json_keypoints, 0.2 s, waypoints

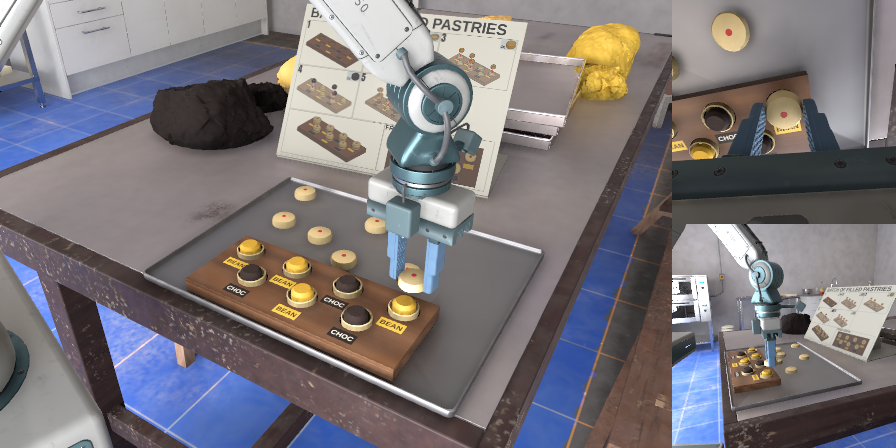R 533 -150 72, 0 0 -100, 19 -98 0, 36. Base. Camera 107 -513 477, 55 65 -52, 76 -65 0
{"arm": {"points": [533.0, -150.1, 191.6, 527.8, -122.8, 71.5, 538.8, -178.0, 71.7]}, "base": [0.0, 0.0, 0.000]}

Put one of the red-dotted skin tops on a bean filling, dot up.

{"arm": {"points": [520.7, -150.7, 188.4, 515.2, -123.1, 68.4, 525.8, -178.2, 68.4]}, "base": [-0.1, 0.0, 0.001]}
